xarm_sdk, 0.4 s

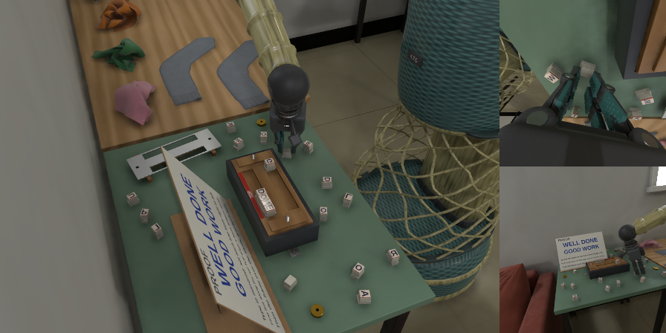R 589 61 36, -15 -28 -95, 89 -46 -1, 19. Camera 973 863 822, -24 -67 -70, -94 35 -2
arm.set_servo_cartesian([589.4, 61.4, 36.1, -179.7, 18.3, 62.8])
arm.set_gripper_position(143)

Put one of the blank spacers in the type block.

arm.set_servo_cartesian([594.7, 66.8, 73.6, -179.6, 18.4, 63.9])
arm.set_gripper_position(0)
